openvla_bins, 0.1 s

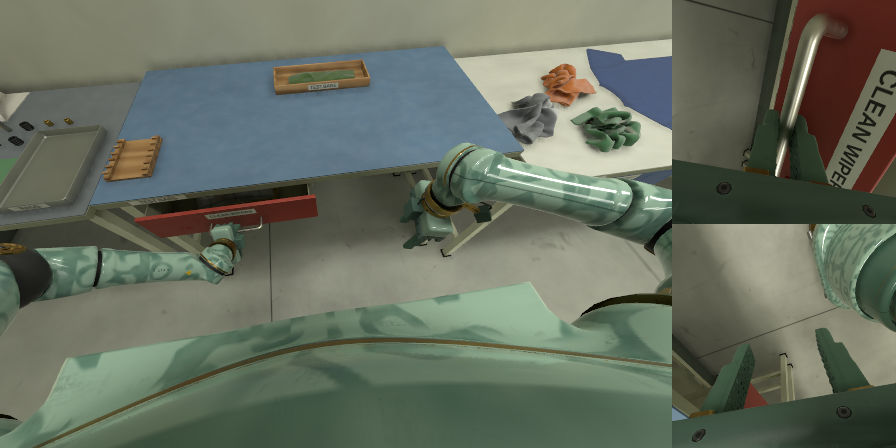R 166 17 521, -18 45 87, -1 89 -46, 57. L -322 20 731, -12 -39 91, -10 -91 -40, 12. Base. Camera 1402, 0 -47 -88

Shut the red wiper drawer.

128 128 128 128 128 128 132 126 122 131 128 128 128 0 128 128 128
